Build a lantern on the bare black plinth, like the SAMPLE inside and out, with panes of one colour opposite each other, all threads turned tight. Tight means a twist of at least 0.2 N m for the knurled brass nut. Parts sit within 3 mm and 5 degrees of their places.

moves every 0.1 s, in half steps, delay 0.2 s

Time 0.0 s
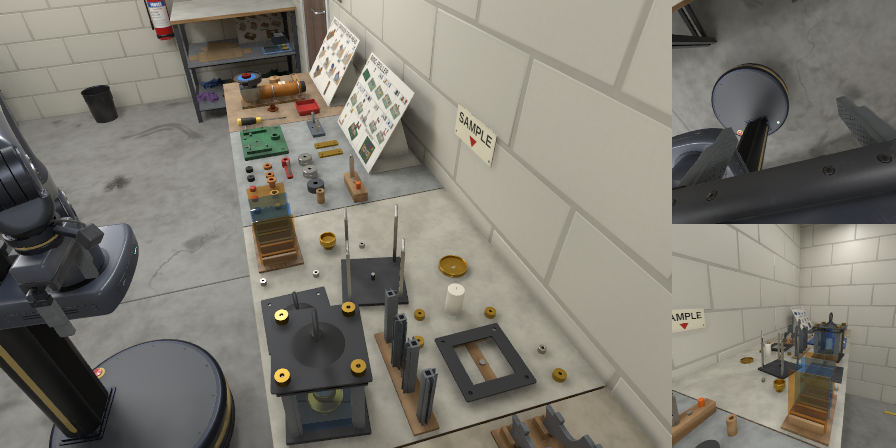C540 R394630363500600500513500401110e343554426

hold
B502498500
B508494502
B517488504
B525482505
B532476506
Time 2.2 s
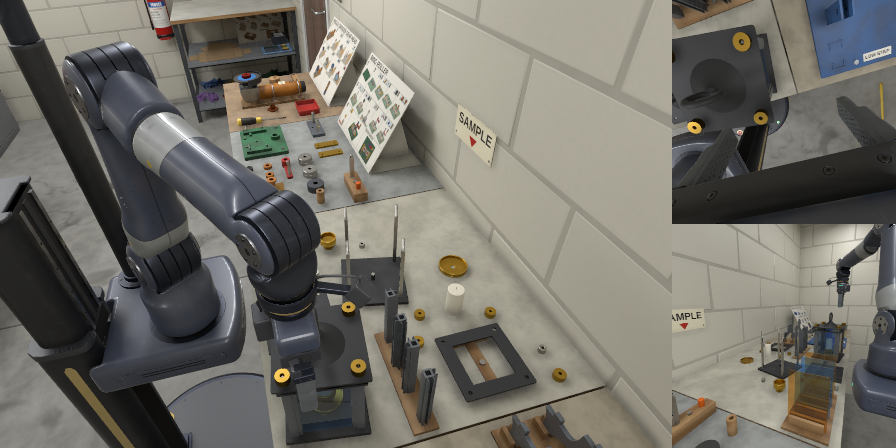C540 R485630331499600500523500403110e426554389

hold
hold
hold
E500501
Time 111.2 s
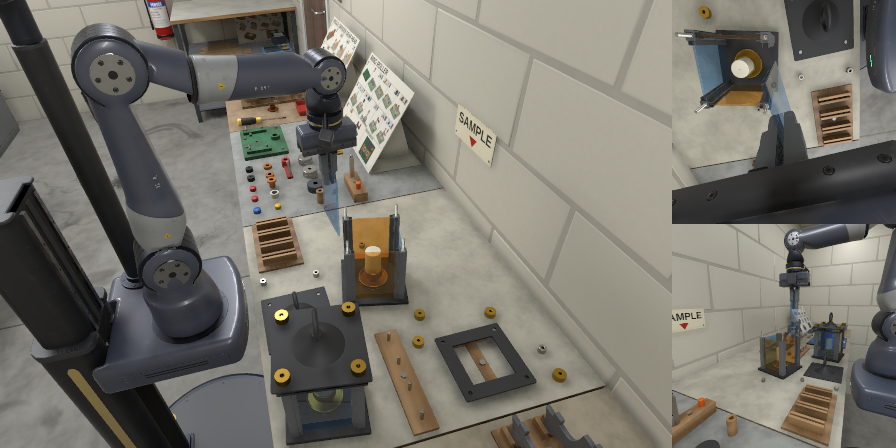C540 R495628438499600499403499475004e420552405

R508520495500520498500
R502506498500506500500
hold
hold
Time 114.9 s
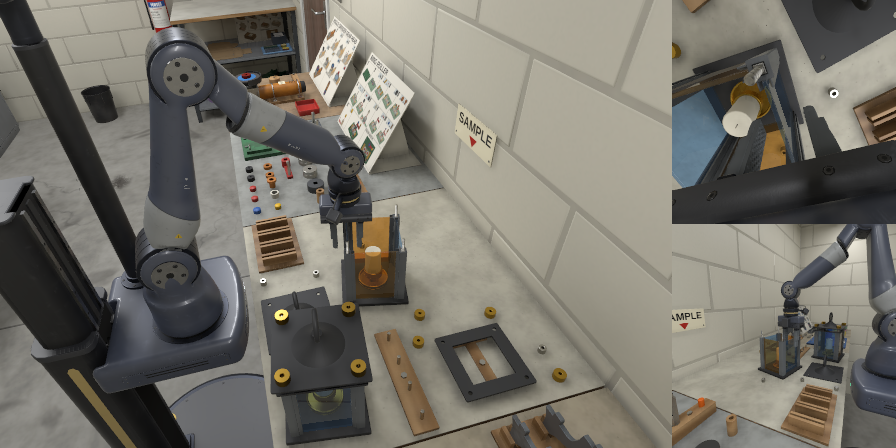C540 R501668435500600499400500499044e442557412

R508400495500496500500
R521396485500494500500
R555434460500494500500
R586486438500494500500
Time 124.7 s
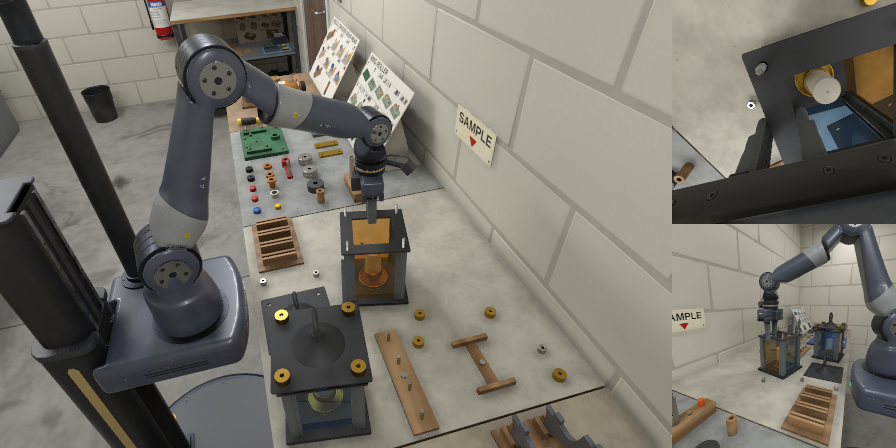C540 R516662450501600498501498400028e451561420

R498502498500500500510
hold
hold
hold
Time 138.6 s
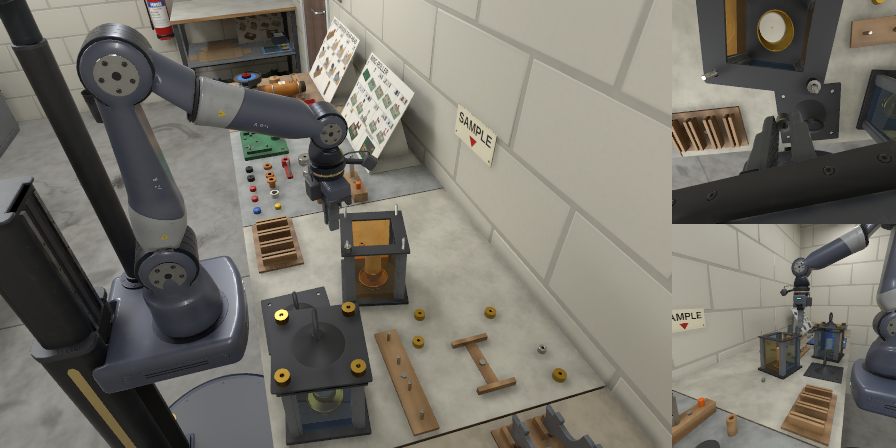C540 R497648427500600500539500408015e423552405

R616490474498518500500
R608492475500518500500
R585502482500516498500
R547522491500512498500
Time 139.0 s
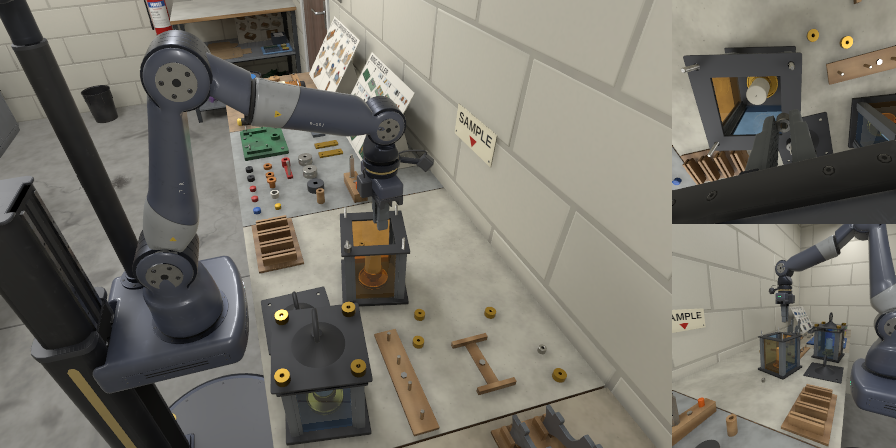C540 R522645422500600499526499403015e443556408

R518526495
hold
R498502498
R498500500500502500500
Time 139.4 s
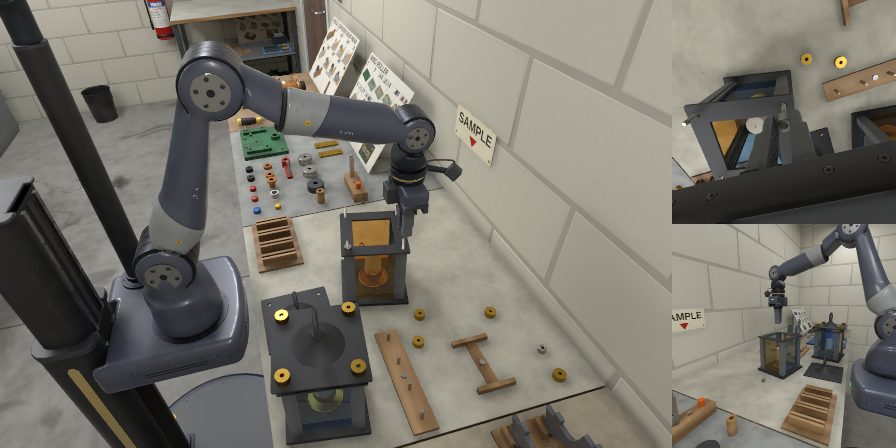C540 R532649420500600499519499402015e454561408

hold
hold
R498510498
R498520498
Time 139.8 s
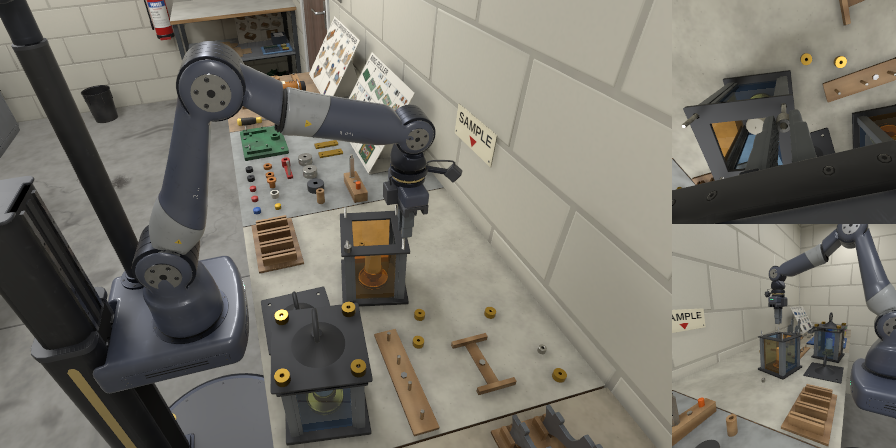C540 R532649420500600499518499402015e454561408

R498522500
R498516500
R498508498
hold
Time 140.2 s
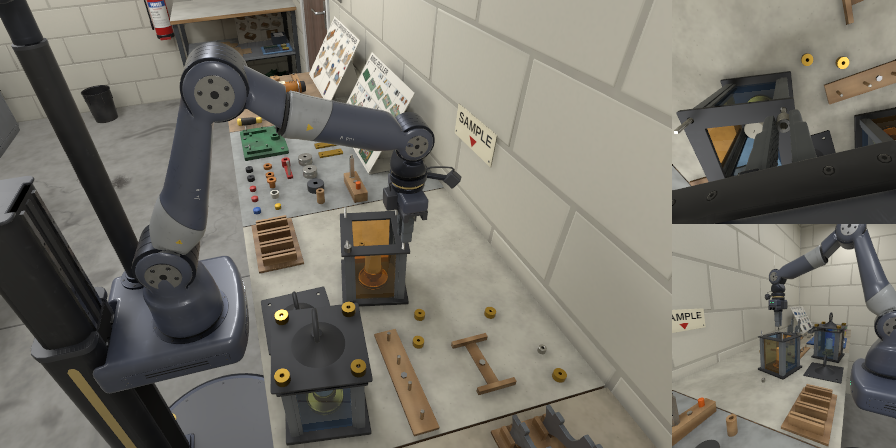C540 R531653420500600499518499402015e455562408

hold
R500514500
R500528500
R498530498
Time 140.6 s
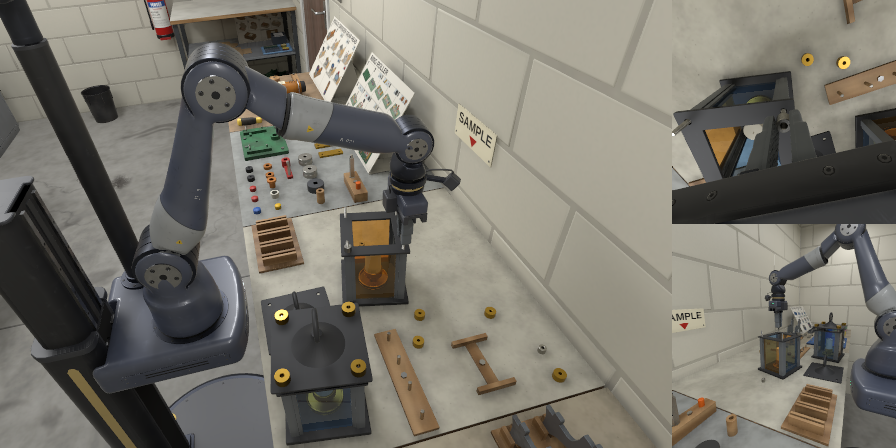C540 R531654420500600499518499402015e456562408

R498520498
R498510498
R500502500
hold
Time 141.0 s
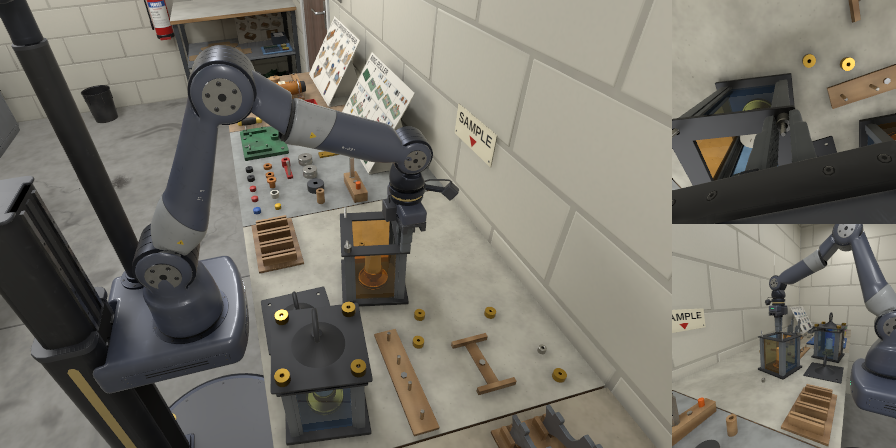C540 R531659420500600499518499402015e458563409

hold
R498502500500500500517
hold
hold
R500498498
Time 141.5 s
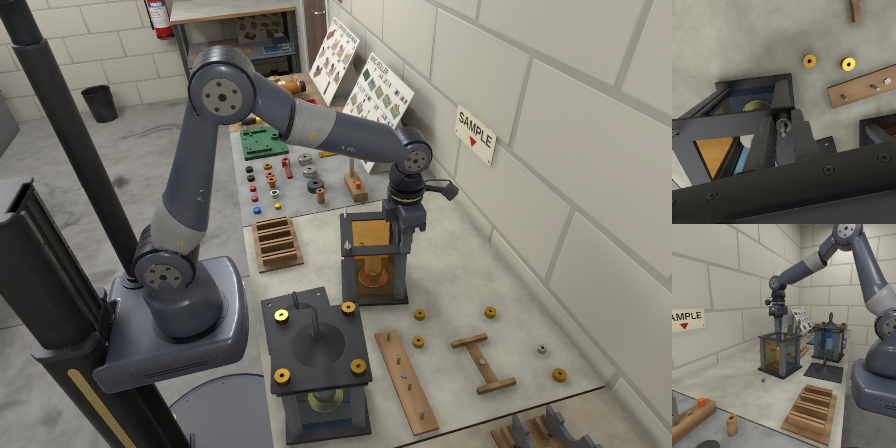C540 R531660420500600499518499402023e458563409

R500486498
R498466498
R493450508500506500500
R489444521500516500500
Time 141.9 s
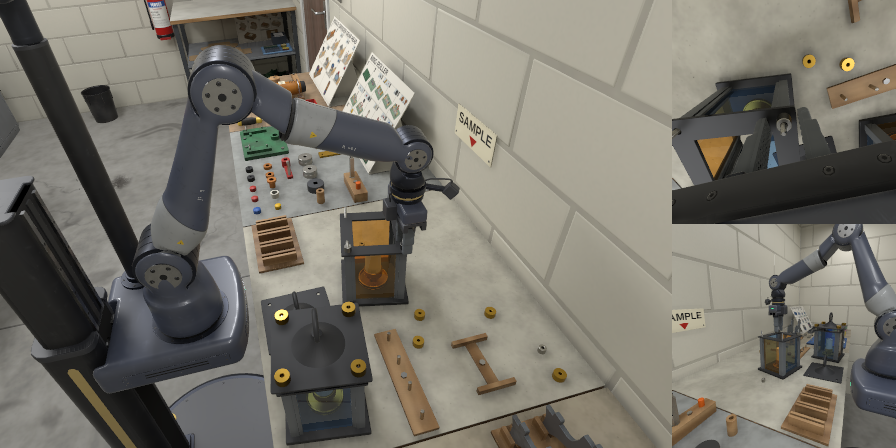C540 R532658420500600499518499402032e458563409

R479462549500534500500
R464492582500558500500
R455512603500576500500
R454518609502580500500
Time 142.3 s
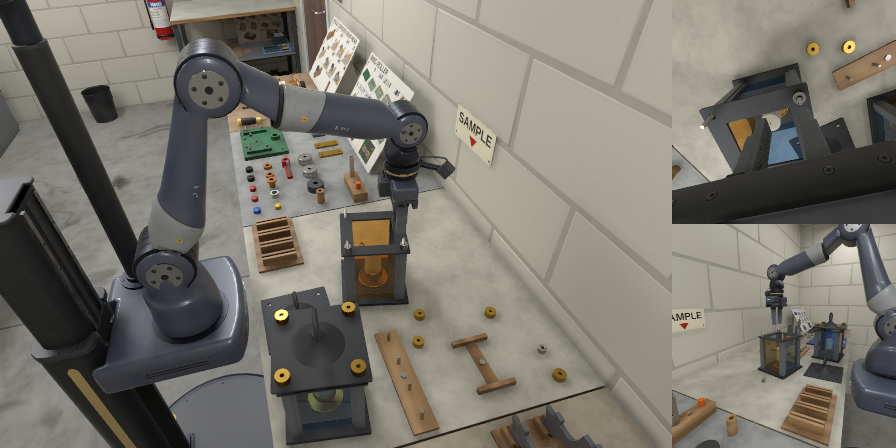C540 R528649428500600499498499400032e453560410

R452518609502580500500
R452518609500580500500
R455532599500574500500
R462556586502566500500
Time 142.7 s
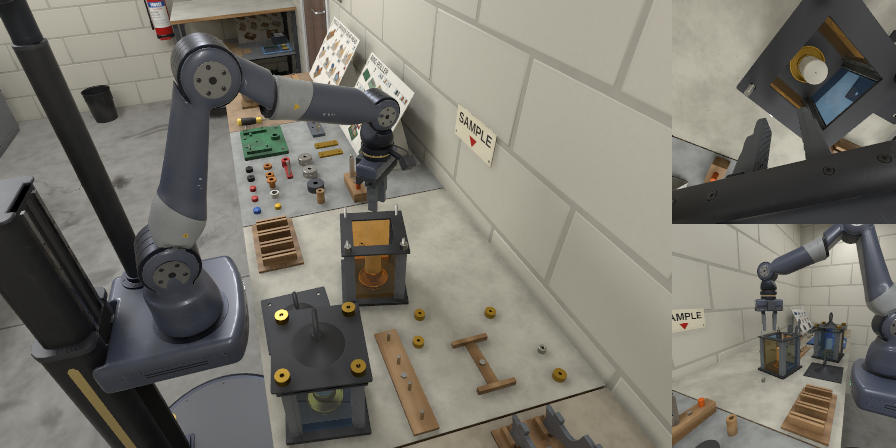C540 R518653452500600499442499418032e450560418

R474584558502546500500
R488606525502522500500
R496616506
R498614498
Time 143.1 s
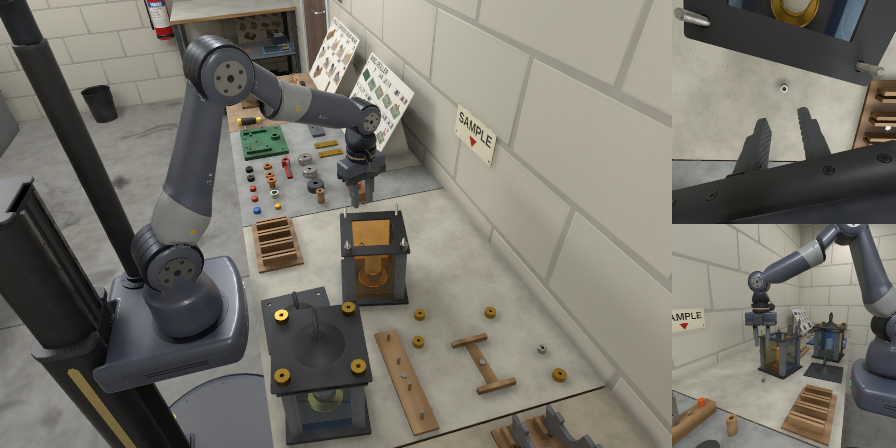C540 R512667468500600499414499448032e452564427

R498594496
R500566496
R500536496
R498514498
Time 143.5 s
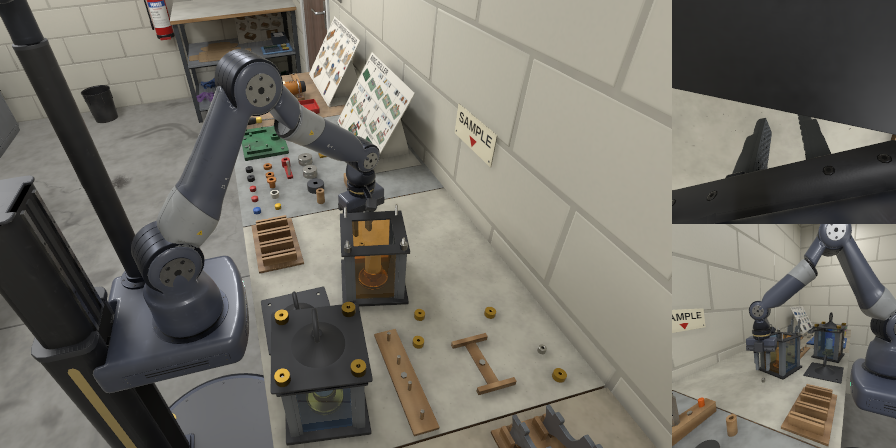C540 R511690469499600499414499449032e462572435

hold
hold
hold
R500516498
R500532498
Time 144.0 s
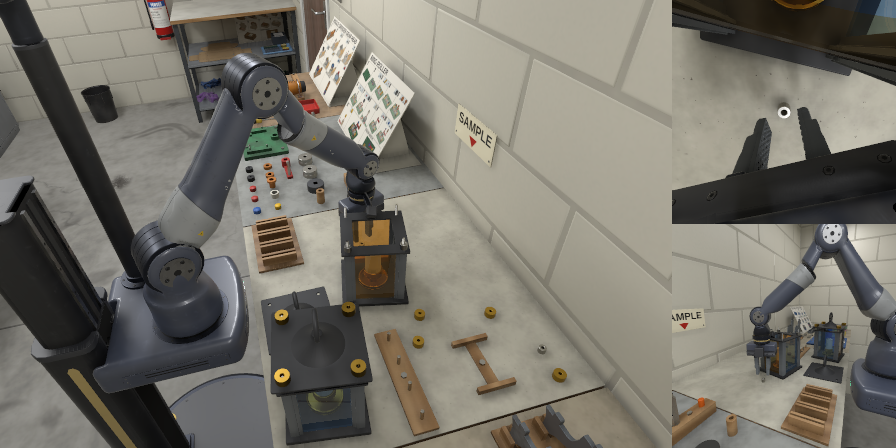C540 R511693469500600500414500449032e464574436

R500536498
R498530498
R498518498
hold
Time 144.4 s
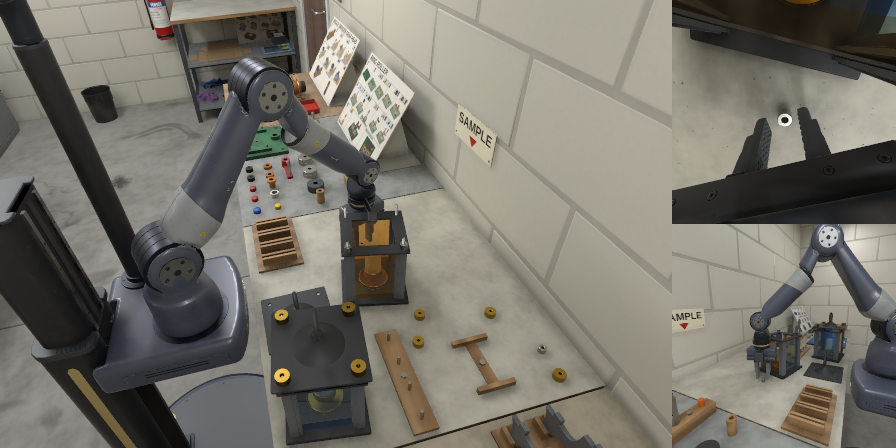C540 R512698469500600500414500449032e467577438

hold
hold
hold
R498498498500500500468
hold
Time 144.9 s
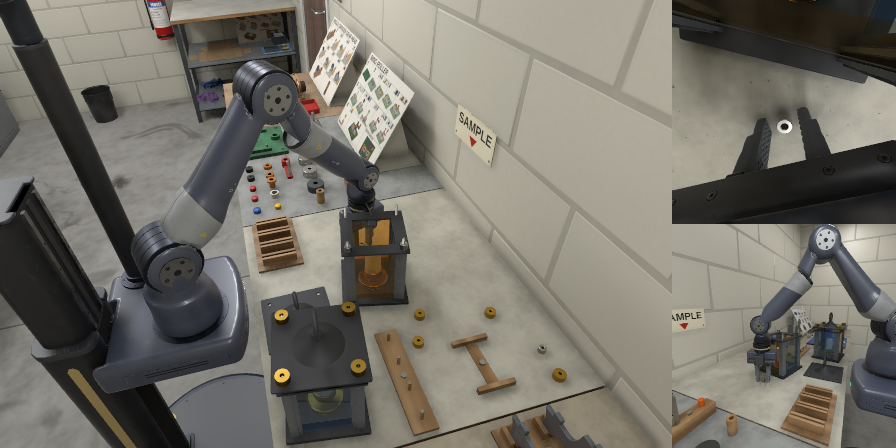C540 R512701469500600500414500449032e468578438

hold
hold
hold
hold
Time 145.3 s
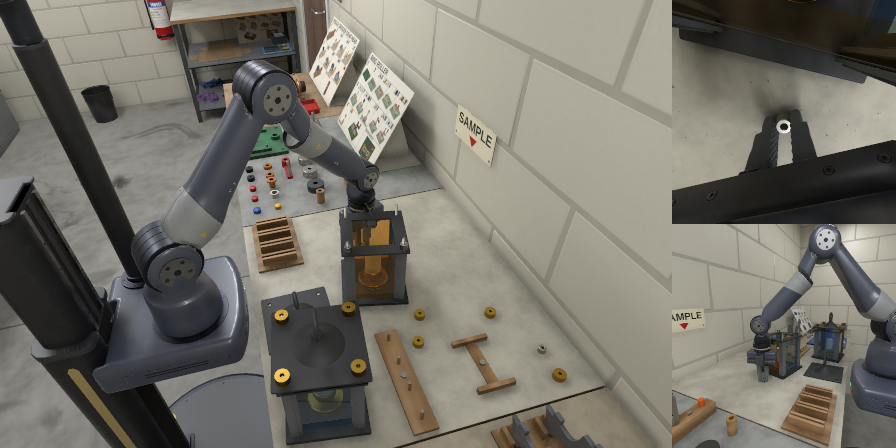C540 R511701469500600499414500449015e468578438

R500494498
R500476498500502498500
R498452498
R498422498500504500500
R500400498500506502500
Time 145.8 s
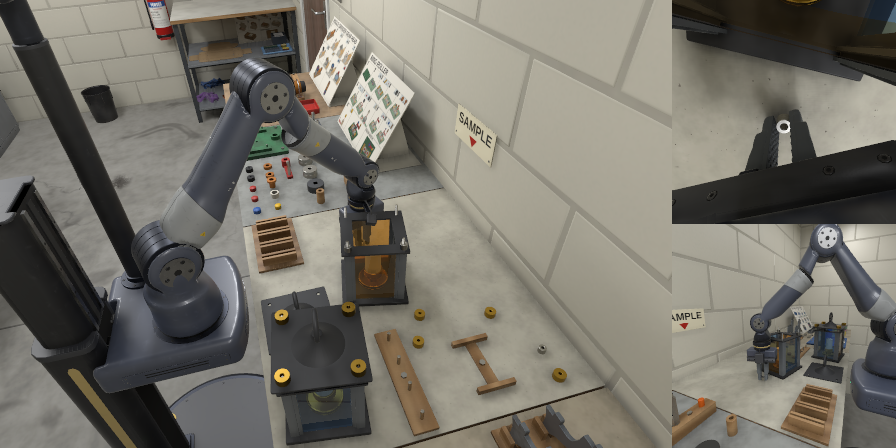C540 R512698469500600499413500450015e467577438

R502390496500506500500
R507386490500506500500
R517390479500508502500
R532398468500508502500
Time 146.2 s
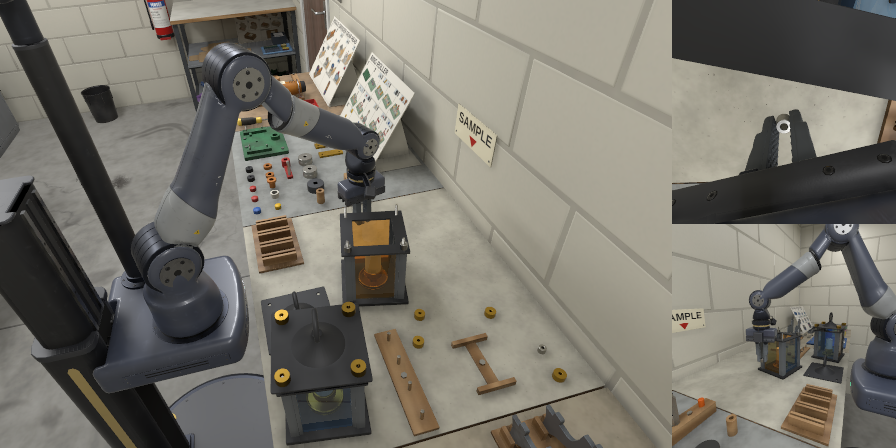C540 R512676468501600500412500453015e458568432

R549408455500508500500
R560420444500510500500
R562434440500510500500
R560448442498508500500
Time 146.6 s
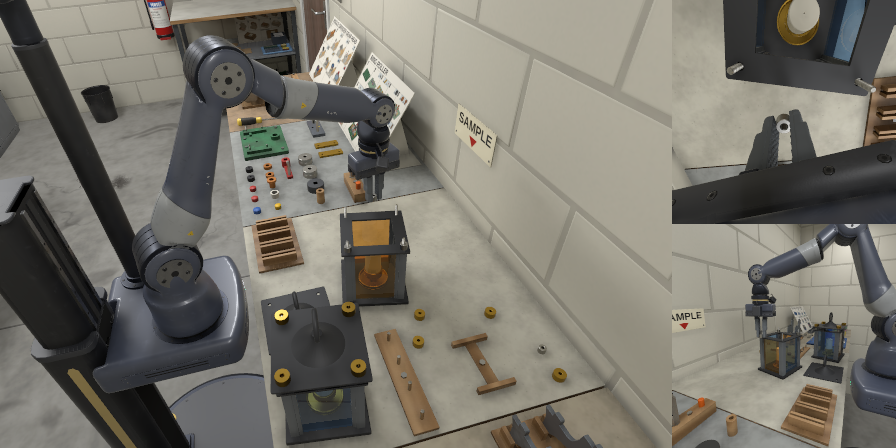C540 R520655460500600500409500459015e453563424

R541482459498506500500
R519512479500504500500
R507516492
hold
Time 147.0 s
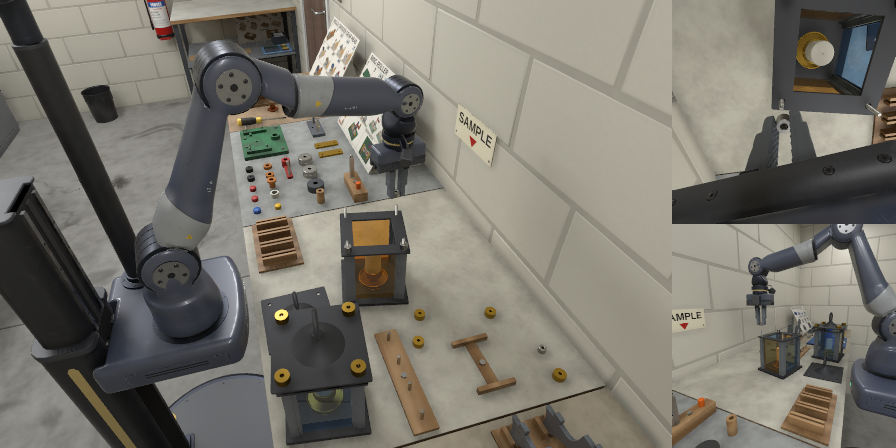C540 R531648450499600499407499464015e457564420

hold
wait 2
R498510498
R498520498
R498522498
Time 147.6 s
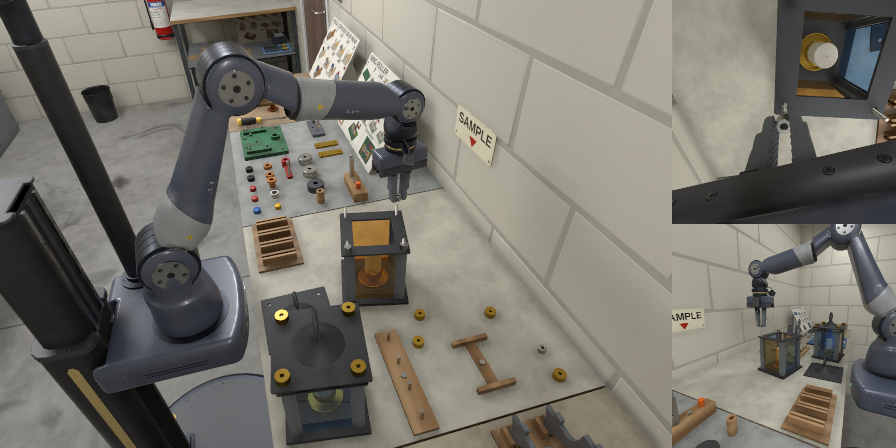C540 R531649450500600500406499465015e458565420

R498516500
R498508500
R498502498
hold
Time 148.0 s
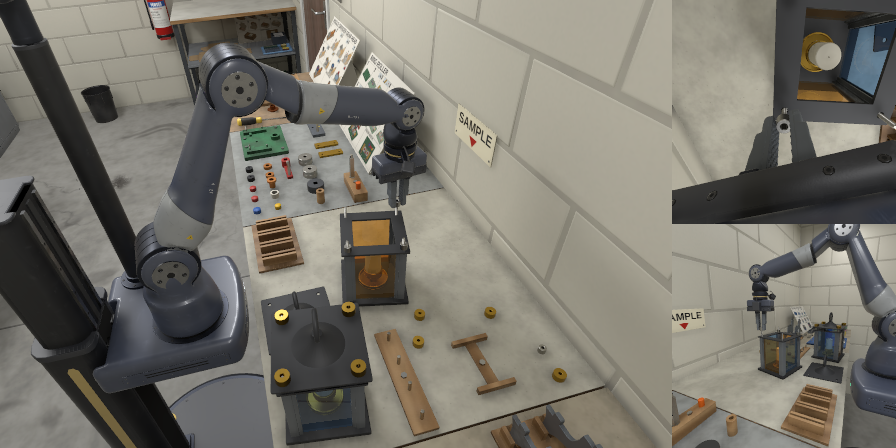C540 R531653450500600500406499465015e459565420

hold
R498514498
R498528498
R500528498
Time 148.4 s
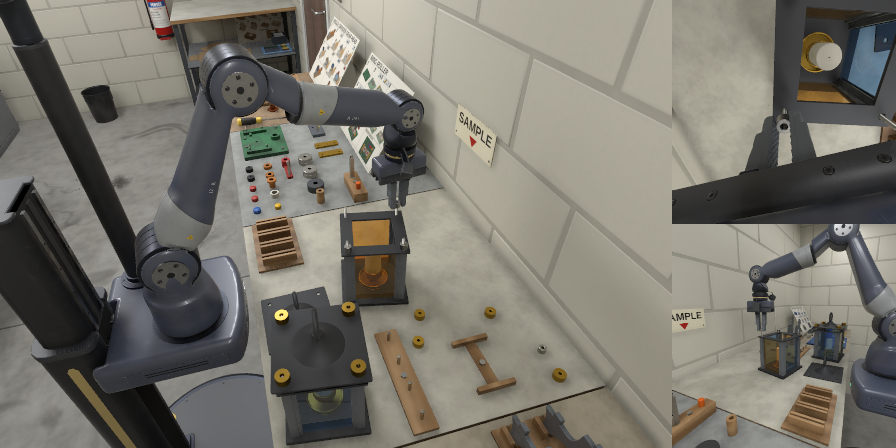C540 R531654450500600500406500465015e459565420

R500518500
R498508498
R498502498
hold
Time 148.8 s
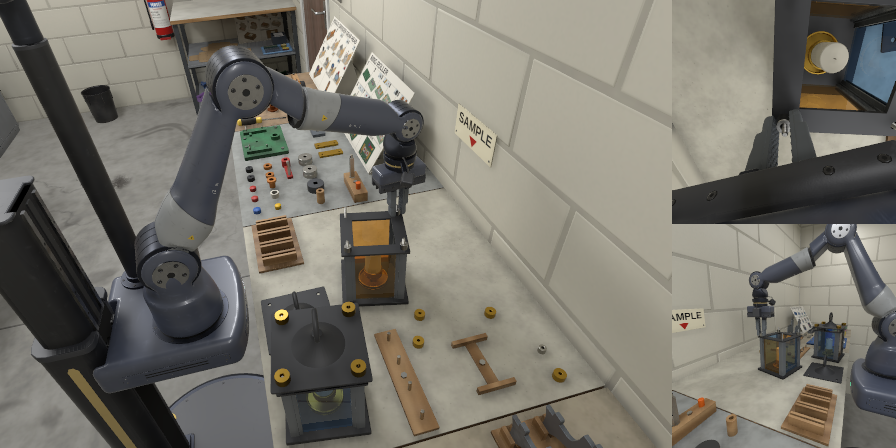C540 R531659450500600499406499465015e461567421

hold
R498502498500500500517
hold
hold
hold
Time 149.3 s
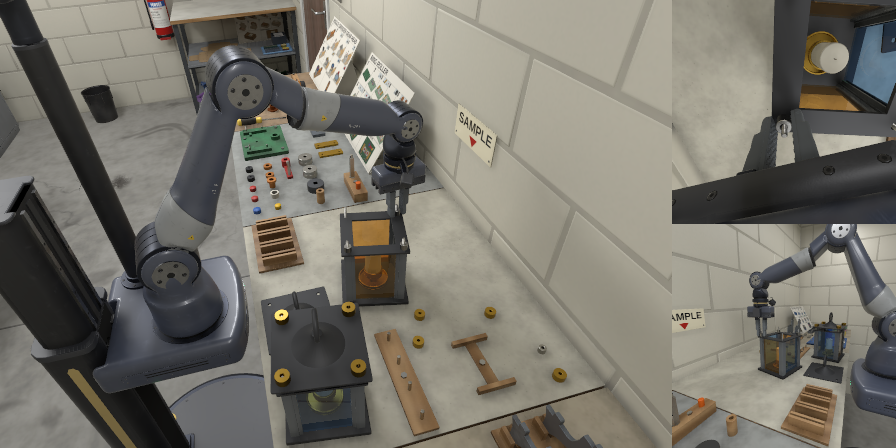C540 R531660450500600499406500465023e461567421

R498484498
R498462500
R507452490500498498500
R522456475498494498500
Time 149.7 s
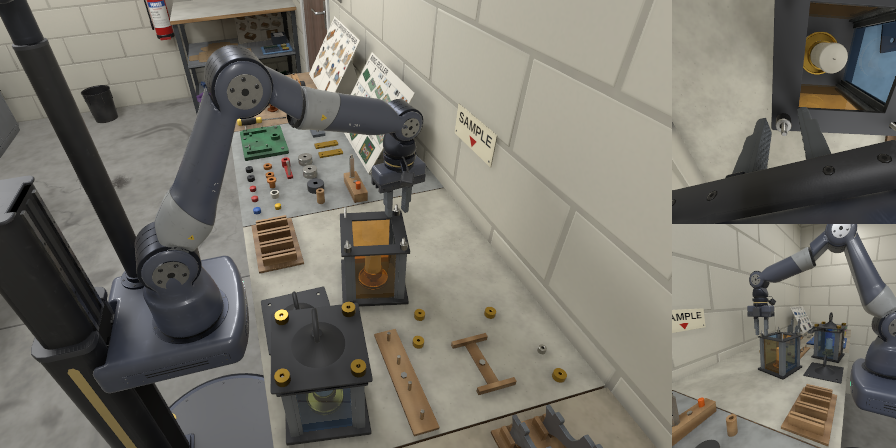C540 R531658450500600499406500465032e461566421

R543482453494488500500
R567518430492482497500
R580542415492476495500
R584548414492474495500
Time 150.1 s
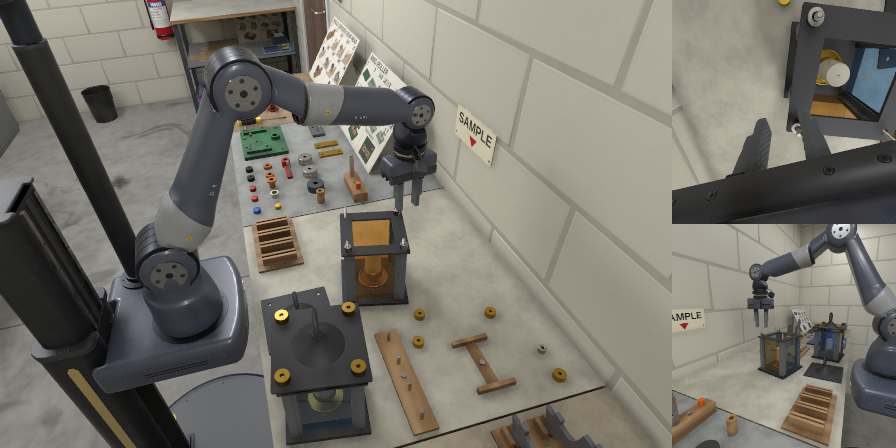C540 R538652443501600497409500459032e461566419

R584550412490476493500
R584548414490476493500
R582546413493476491500
R584548412493476491500
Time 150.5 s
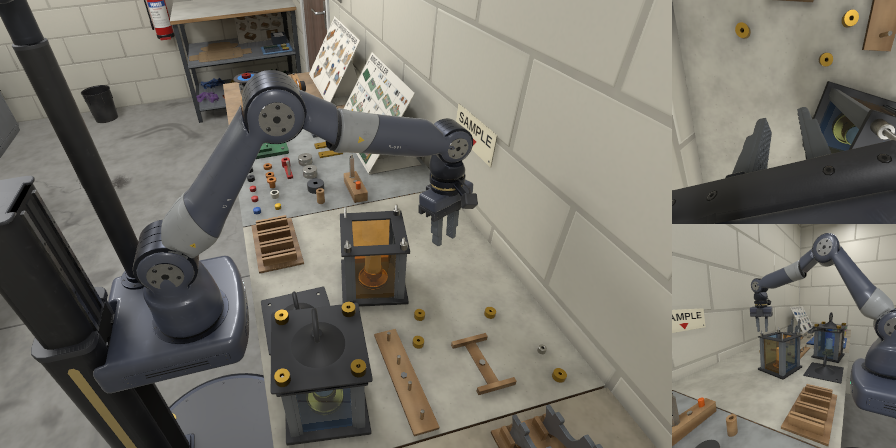C540 R557662424505599491418499443032e474575415

R586548412493474491500
R586548414493474491500
R586548416493476491500
R586548416493476489500
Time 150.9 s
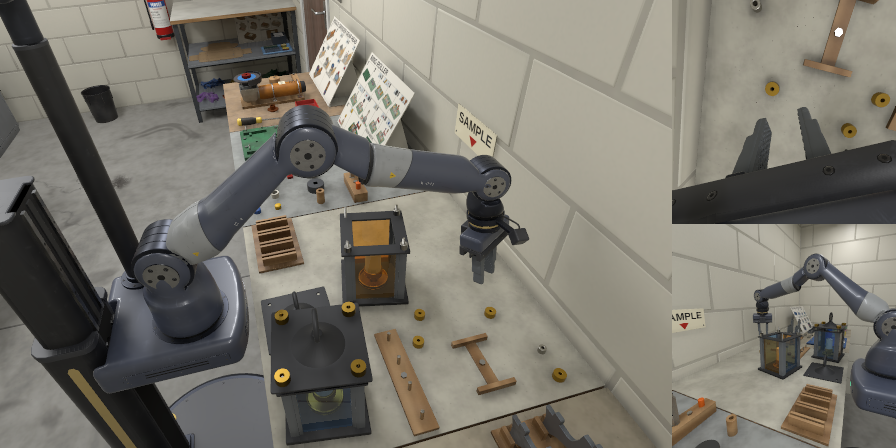C540 R575673406512599488430499428032e487588408

R582548417493476489500
R577546423495476490500
R562544440497482492500
R537546464496490494500
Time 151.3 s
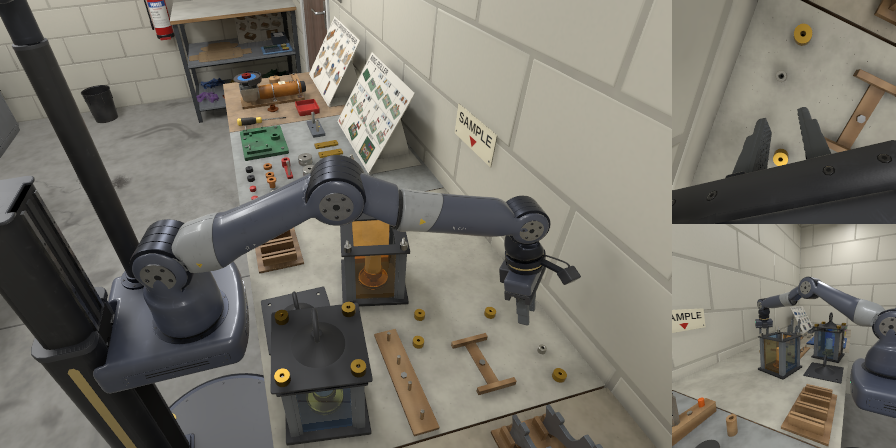C540 R594683388520597486444499417032e498607400

R515536487498496496500
hold
hold
R498498502
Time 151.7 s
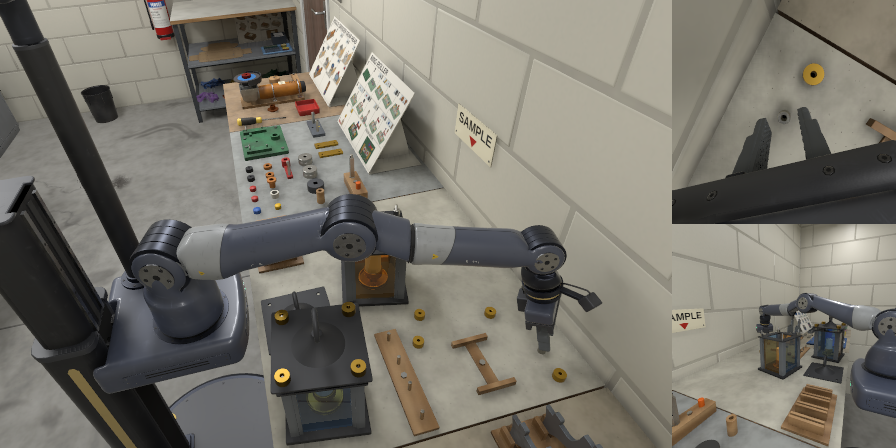C540 R601692381524596486450500413032e504624395

hold
R498506502
R498522502
R498534502
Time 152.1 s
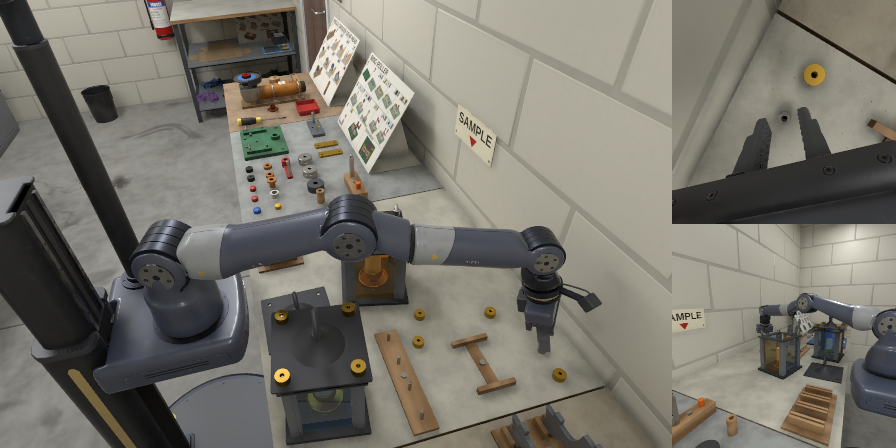C540 R601692381524596486450500413032e504625395

R500536502
R500524502
R498510500
hold
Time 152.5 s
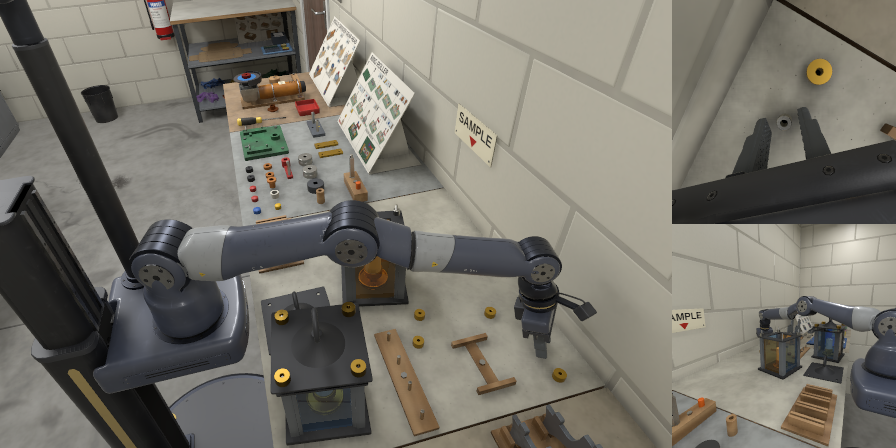C540 R602699381524596486450500413032e504628396

hold
R498498500
hold
hold
R496498500
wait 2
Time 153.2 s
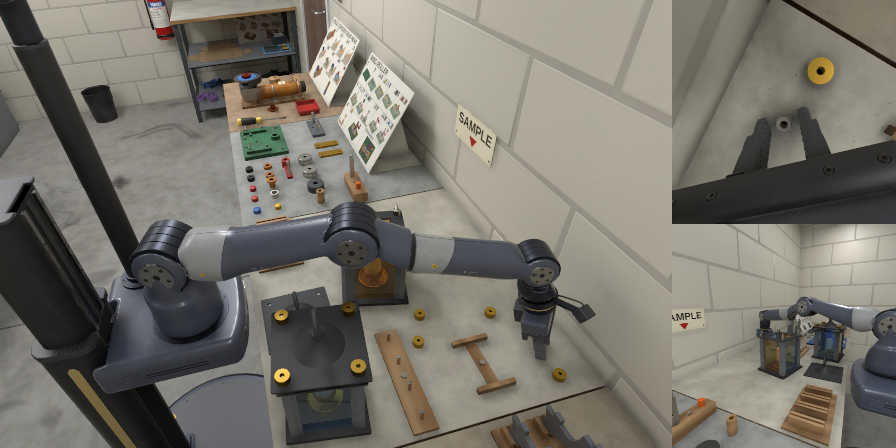C540 R601700381524596486450500413032e504629396

hold
R498498502500500500468
hold
hold
hold
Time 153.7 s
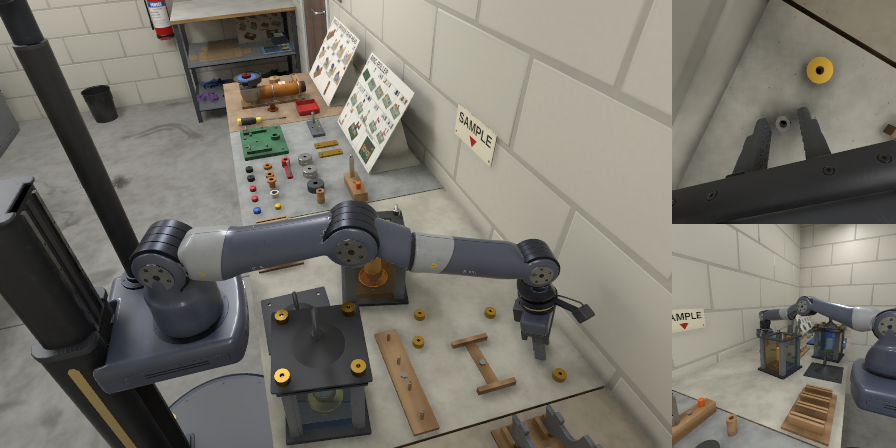C540 R601700381524596486450500413030e504628396

hold
hold
R498488500500498500500
R498464500500496500500
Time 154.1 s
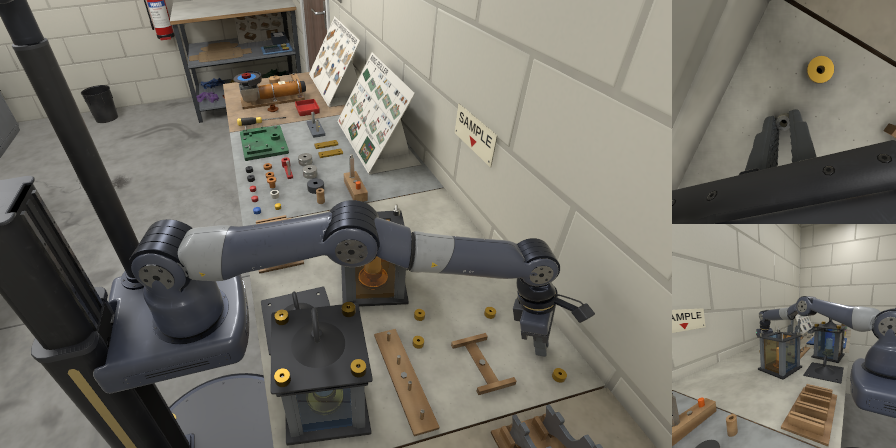C540 R601700382524596486450500413015e504628396

R494436502500494500500
R487406507500490500500
R477392516500488500500
R460392527500486500500
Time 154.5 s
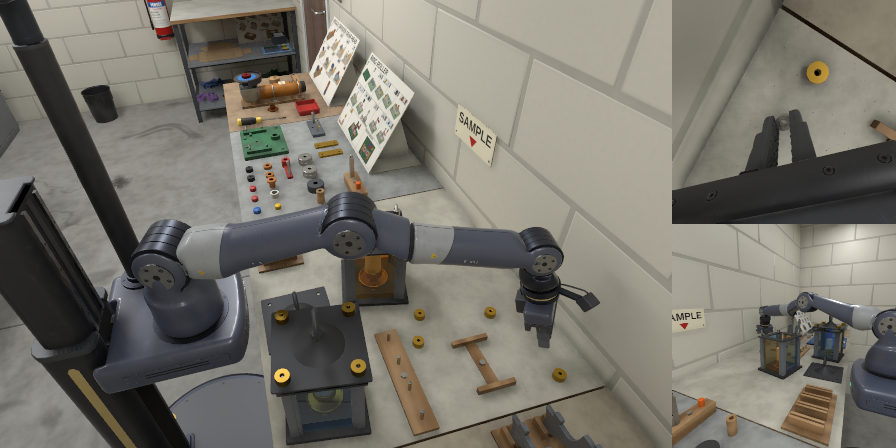C540 R601690382525596487453500411015e503623396

R441406538500484502500
R426422549500484502500
R416440558500484500500
R408456562500484500500
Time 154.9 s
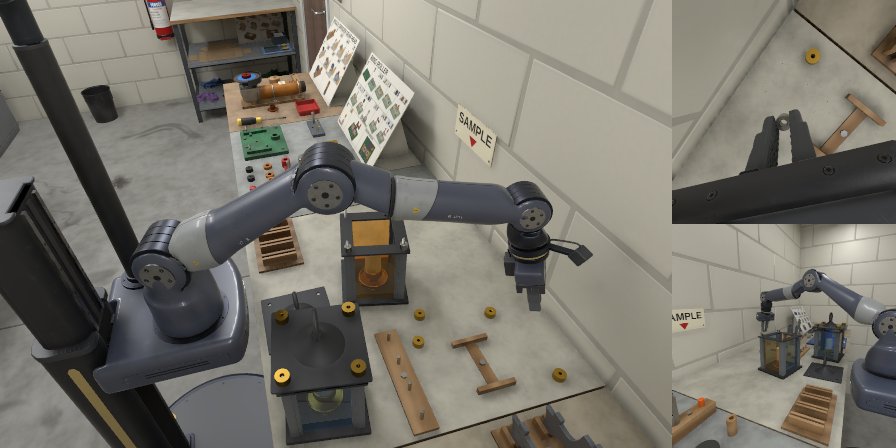C540 R591669389526596489464499407015e495600398

R401464563502484502500
R401468565502484502500
R403470566500484502500
R401468567500484502500
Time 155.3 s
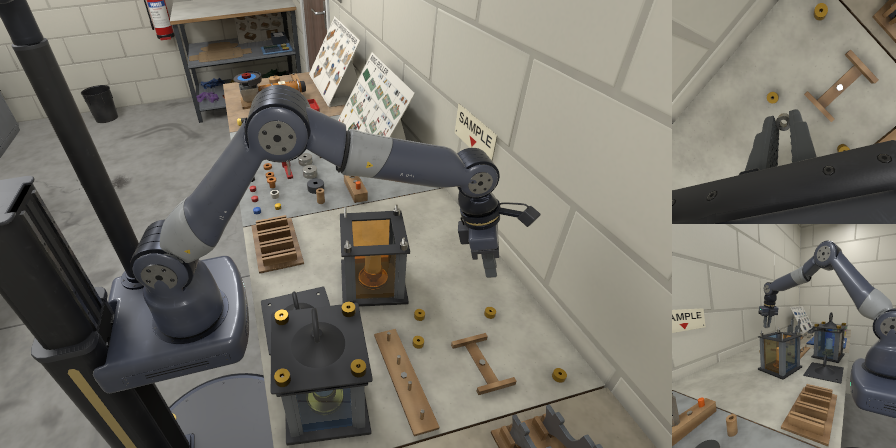C540 R571660402527596493475500403015e478577403

R403468564500486500500
R401468565502486500500
R401468563502484502500
R401468565500484502500
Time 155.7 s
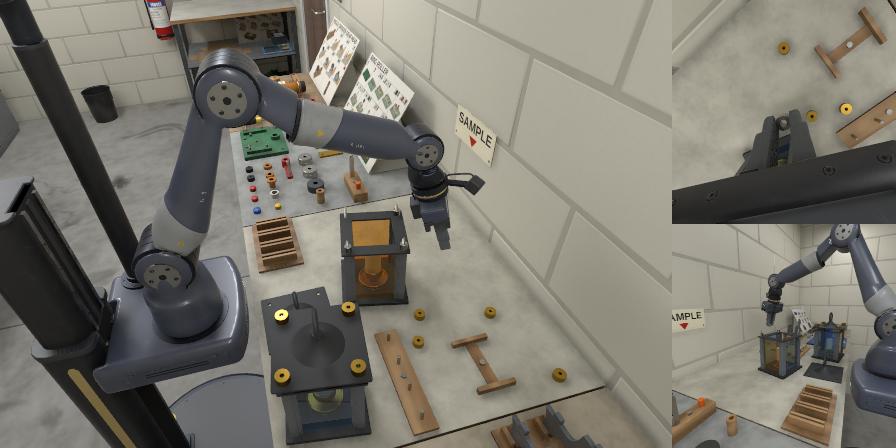C540 R550653417528596496487499401015e460564408

R403470566500484502500
R403470566500484502500
R405470566502484502500
R403468568502484500500
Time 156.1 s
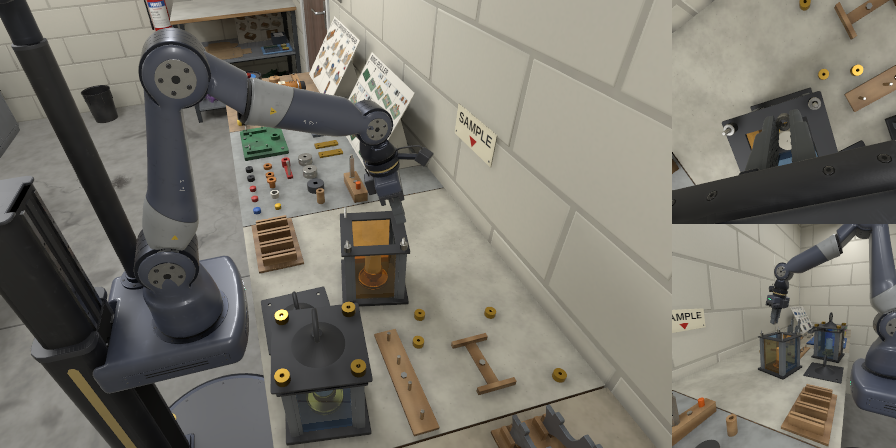C540 R528647431528596499499499400015e441556410

R405478564500484500500
R414500558500484502500
R435520546502486502500
R466534524502490502500
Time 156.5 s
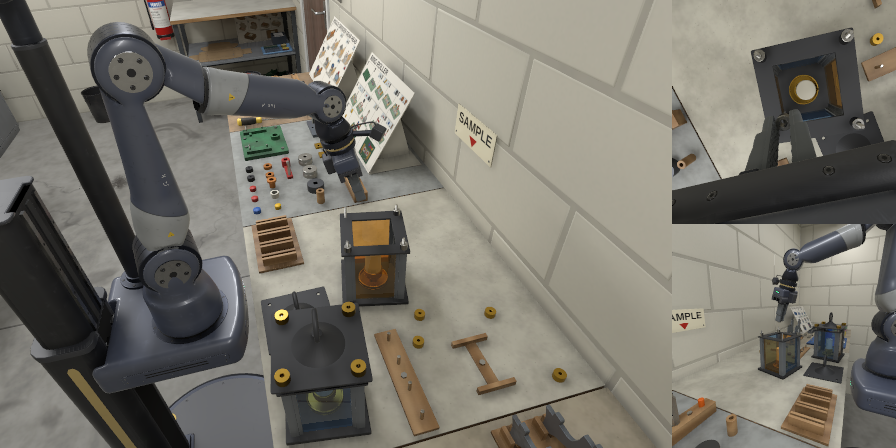C540 R508642445529596502511499401015e425552407

R492532505
R500518500500498500500
hold
hold
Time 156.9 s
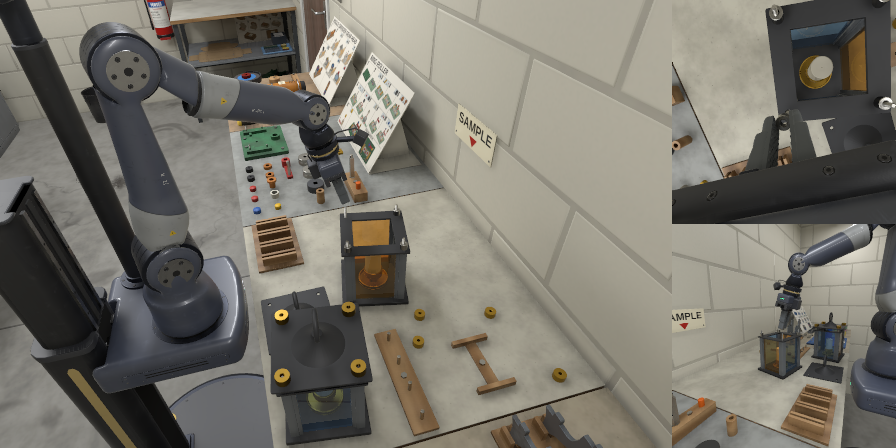C540 R501648450527596505517500401015e423552407

hold
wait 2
R502500496
hold
hold
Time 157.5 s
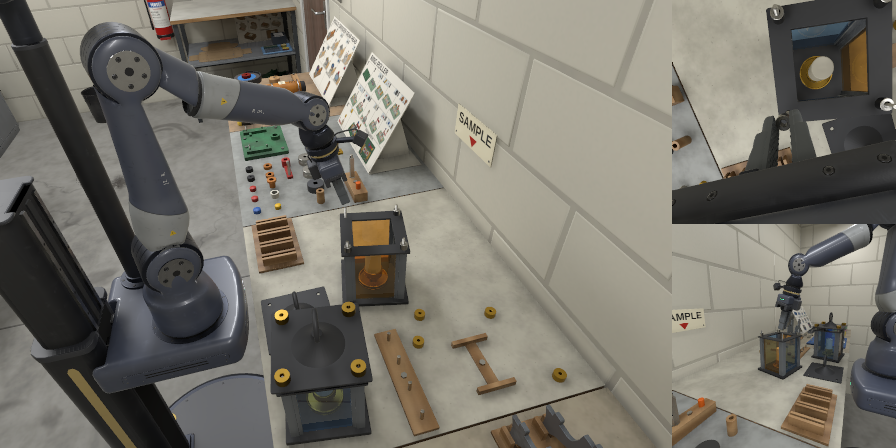C540 R501648450528596505518500402015e423552407

hold
R500512498
R498522498
R498522498
R498516498
